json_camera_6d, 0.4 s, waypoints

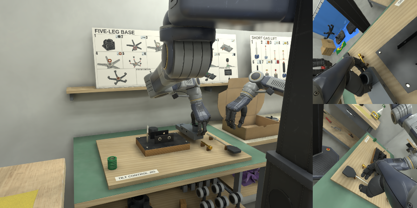R 369 100 991, -1 97 22, -93 7 -35, 21, tips 15 29 124, 23 65 126, 6 65 126, -10 40 66, -21 39 60. L 202 129 1064, 1 85 53, -35 -49 80, 41, tips 16 -19 124, 24 -75 126, 6 -74 125, -10 -42 57, -22 -40 52. Base. Camera 448, 1 -97 -22
{"right": {"position": [0.369, 0.100, 0.991], "rotation": [0.356, 0.211, -0.910, -0.934, 0.070, -0.349], "gripper": 0.021, "thumb": [0.015, 0.029, 0.124], "index": [0.023, 0.065, 0.126], "middle": [0.006, 0.065, 0.126], "ring": [-0.010, 0.040, 0.066], "little": [-0.021, 0.039, 0.060]}, "left": {"position": [0.202, 0.129, 1.064], "rotation": [-0.935, 0.197, -0.294, -0.354, -0.490, 0.797], "gripper": 0.041, "thumb": [0.016, -0.019, 0.124], "index": [0.024, -0.075, 0.126], "middle": [0.006, -0.074, 0.125], "ring": [-0.010, -0.042, 0.057], "little": [-0.022, -0.040, 0.052]}, "base": [0.000, 0.000, 0.000]}

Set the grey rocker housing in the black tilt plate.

{"right": {"position": [0.364, 0.101, 0.990], "rotation": [0.356, 0.212, -0.910, -0.934, 0.072, -0.349], "gripper": 0.021, "thumb": [0.015, 0.028, 0.124], "index": [0.024, 0.065, 0.125], "middle": [0.006, 0.064, 0.125], "ring": [-0.010, 0.040, 0.066], "little": [-0.021, 0.039, 0.060]}, "left": {"position": [0.179, 0.058, 1.037], "rotation": [-0.729, 0.273, -0.628, -0.673, -0.455, 0.584], "gripper": 0.026, "thumb": [0.018, -0.051, 0.115], "index": [0.022, -0.057, 0.121], "middle": [0.005, -0.058, 0.120], "ring": [-0.011, -0.042, 0.056], "little": [-0.021, -0.040, 0.052]}, "base": [0.000, 0.000, 0.000]}
